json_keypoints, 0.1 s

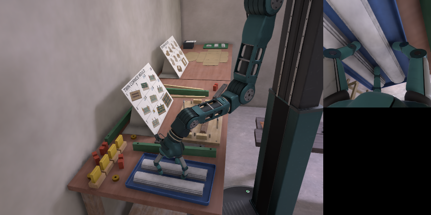R 458 138 23, 0 1 -100, -100 -7 0, 88, tips 0 -53 152, 43 25 153, -47 27 153. Base. Camera 543 848 701, -7 -88 -47, -99 12 -8
{"arm": {"points": [458.2, 136.5, 143.0, 512.2, 141.7, 23.0, 404.1, 134.4, 23.0], "thumb": [0.0, -53.5, 152.3], "index": [43.4, 25.0, 152.9], "middle": [-46.6, 26.9, 152.8]}, "base": [0.0, 0.0, 0.000]}

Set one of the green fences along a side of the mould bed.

{"arm": {"points": [458.3, 136.5, 151.9, 512.0, 141.7, 31.9, 404.3, 134.5, 31.9], "index": [43.9, 25.5, 152.6], "middle": [-46.7, 26.9, 152.6]}, "base": [-0.1, 0.0, 0.000]}
